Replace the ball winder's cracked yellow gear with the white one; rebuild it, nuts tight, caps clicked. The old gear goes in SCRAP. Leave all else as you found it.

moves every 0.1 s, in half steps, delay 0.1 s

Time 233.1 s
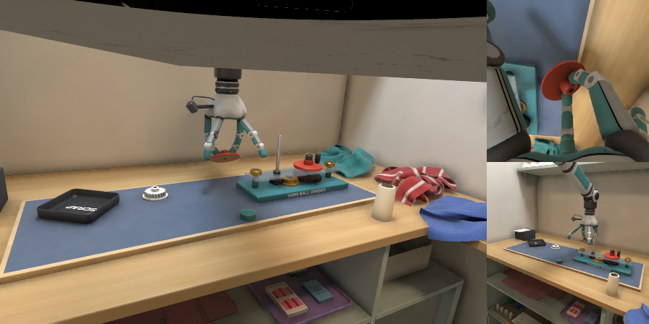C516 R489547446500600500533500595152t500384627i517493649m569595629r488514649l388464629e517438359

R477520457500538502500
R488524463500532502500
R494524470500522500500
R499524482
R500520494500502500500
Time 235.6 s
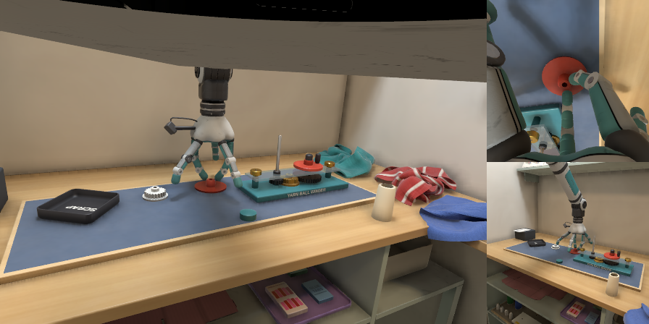C516 R483557432500600500560500580149t500385629i516494648m568594630r490512649l389464630e512434356

R502420500t500503503i503499499m498497502r499503499l503501502
R502422498t500503503i506498499m498497502r497505499l503501502
R502442498t500503503i509497499r496507499l503501502
R502462498t500503502i510497499m498498501r495508499l503501501
R504482498t500503502i511497500m498497502r494509500l503501502
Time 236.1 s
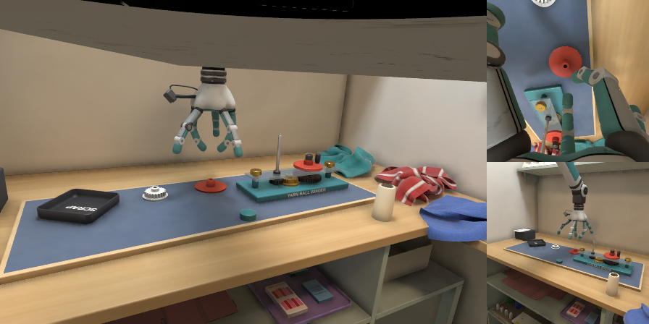C516 R483540432500600500560500580146t500390633i522492647m565590633r487518647l394466633e513421353

Rt500503503i511497500r493509500l503501502
Ri511497500m498498502r493510500l503501502
Rt500502502i511496500m498497502r493510500l503501502
Rt500503502i511496500m498497502r493510500l503501502
Rt500504502i511496500m498497502r493509500l503501502
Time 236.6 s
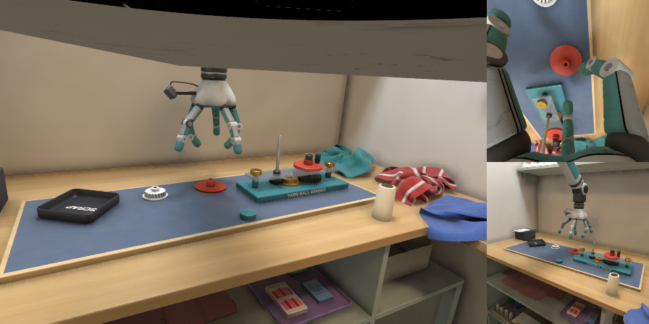C516 R483539432500600500560500580152t500394636i538487647m562586636r477532647l398467636e513419352

Rt500503502i511496500m498498502r493509500l503501502
Rt500503502i510497500m499498502r494508500l503501502
Rt500506504i511497501m498497503r493509501l504501503
Rt500507505i518495503m496495505r489516503l506502505
Rt500508505i526492501m494492506r483523501l510503506
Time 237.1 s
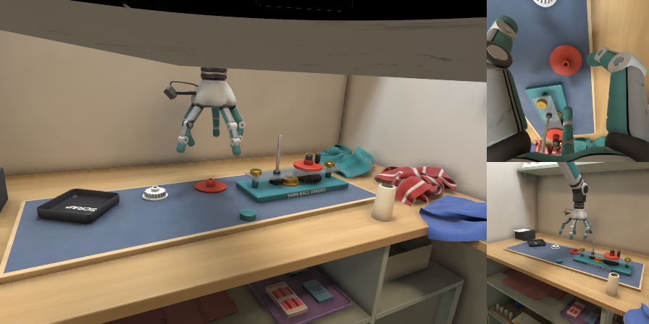C516 R483539432500600500560500580156t500401641i555482647m560582639r467545648l403468639e513419353

Rt500508505i525492499m494491507r484523499l510503507
Ri518494498r489516498l508503505
Ri510497498r494509498
hold
Rr499501499
